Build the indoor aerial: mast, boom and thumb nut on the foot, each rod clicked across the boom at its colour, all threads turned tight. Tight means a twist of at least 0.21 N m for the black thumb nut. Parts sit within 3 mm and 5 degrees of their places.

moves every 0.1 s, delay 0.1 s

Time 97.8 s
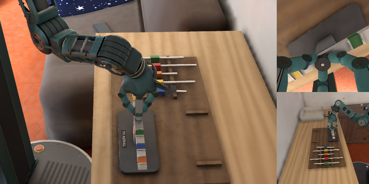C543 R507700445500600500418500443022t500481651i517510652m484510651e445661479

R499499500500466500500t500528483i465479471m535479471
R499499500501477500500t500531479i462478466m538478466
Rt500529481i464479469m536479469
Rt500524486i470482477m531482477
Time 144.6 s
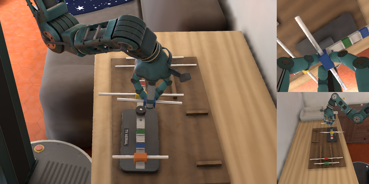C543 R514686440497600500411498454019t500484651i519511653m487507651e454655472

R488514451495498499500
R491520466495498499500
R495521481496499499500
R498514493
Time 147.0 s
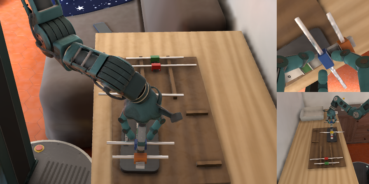C543 R509698418499600493413496452037t500473652i523513653m477513652e452652463

R500488493
R500492494m501500500
hold
hold
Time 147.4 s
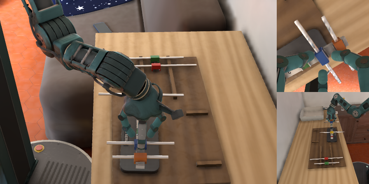C543 R509694416499600493413496452037t500473652i523513653m477513652e453650461

Rt500502500i497498500m502499500
Rt500504500i495497500m504498500
Rt500504500
Rt500504500i495497500m504498500
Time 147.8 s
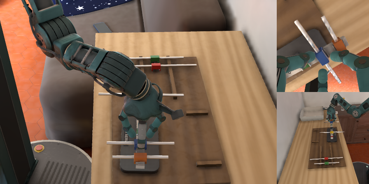C543 R509694416499600493413496452031t500476652i520512653m479512652e453650461

Rt500504500i495497500m504498500
Rt500504500i495497500m504498500
Rt500504500i495497500m504498500
Rt500504500i495497500m504498500
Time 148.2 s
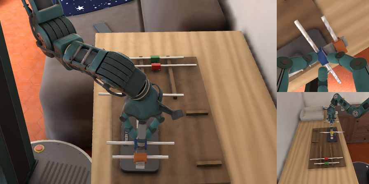C543 R509694416499600493413496452020t500481652i515509653m484510652e453650461

Rt500504500i495497500m504498500
Rt500504500i495497499m504498500
Rt500504500i495497499m504498500
Rt500504500i495497500m504498500
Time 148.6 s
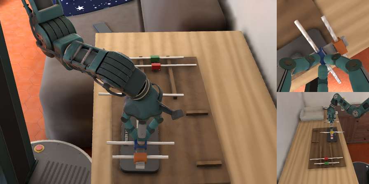C543 R509694416499600493413496452009t500486652i509505653m488507652e453650461

Rt500504500m504498500
Rt500504500i497498500m504497500
Rt500505500m505497500
Rt500505500m505497499
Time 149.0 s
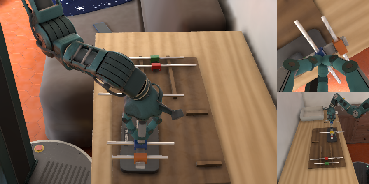C543 R509694416499600493413496452001t500490653i506503653m491505653e453650461

R500501500t500502500m502499499
R500503500t500504497i493496496m507496496
R500506500t500505497
R500508500
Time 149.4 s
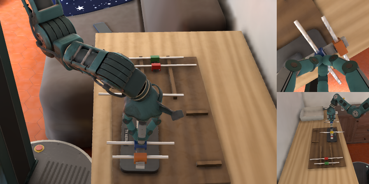C543 R509695416499600493413496452000t500492653i506504653m493504653e453650461

R500509500
R500511500t500507497i490494494m510494495
R500513500t500510495i486492492m513493493
R500515500
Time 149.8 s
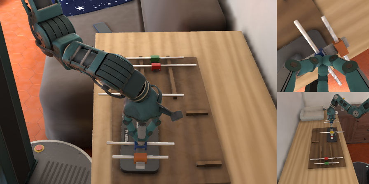C543 R509696416500600493413496452000t500492653i506503653m493504653e453650461

hold
R500512500
R500507500
R500500500
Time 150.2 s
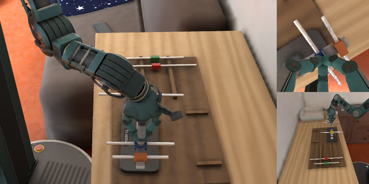C543 R509696416500600493413497452000t500492652i506503653m493504652e453650461

R500493500
R500492500
Rm513493492
hold
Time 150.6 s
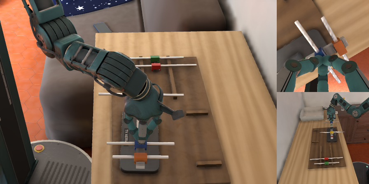C543 R509694416499600493413496452000t500492652i506503653m494504653e453650461

hold
R502488504m512493492
R503476511499499500500t500502498i495497495m505497496
R506471526499499501500t500488500i509505499m491505499
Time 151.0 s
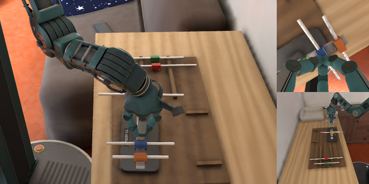C543 R509690417499600493413496452000t500492652i506503653m494504653e453650461

R507476540499499501500t500479500i519511499m482510500
R509484551499499501500i519511500m482510500
R510492555499499501500
R510499556499499501500t500496500
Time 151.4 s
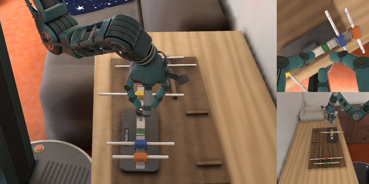C543 R512681434499600491414494450035t500473652i522513652m478512652e455653468

R509503555
R509506555500499501500
R509508555
R508509555500499500500
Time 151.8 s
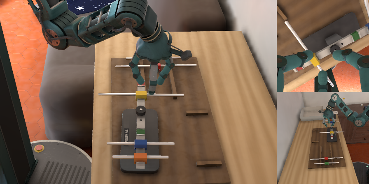C543 R516683457497599490414492449042t500471652i526515652m475515652e454658481

R508510554500499500500
R507511555500499500500
R507513555500499500500
R506515554500499499500
